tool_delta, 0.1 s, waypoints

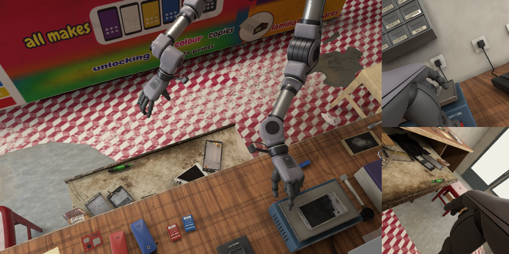R -118 1117 798, 0 100 0, -73 0 -68, 96, tips 15 -12 123, 26 105 124, 5 106 125, -16 106 122, -40 102 103. L 307 999 360, 2 79 -61, -40 57 72, 38, tips 16 -13 125, 24 -89 125, 5 -44 71, -11 -41 63, -27 -38 57. Base. Camera 1220, 1 85 53, 100 -2 0

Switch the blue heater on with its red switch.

R500500500 L510518449500500500517t499515500i501491500m500500503r500500502l500501501 B500500500
